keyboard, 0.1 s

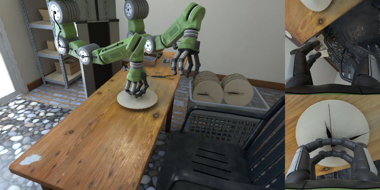R -18 461 775, 1 100 -1, 68 0 74, 0, tips 19 -6 129, 18 5 130, -18 5 129, -18 -6 130. L 189 318 725, -12 88 -45, 78 36 51, 66, tips 18 41 147, 18 -41 147, -18 -40 147, -18 41 147. Camera 489, 1 51 86, 100 -2 0

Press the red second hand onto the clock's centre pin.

R> r3
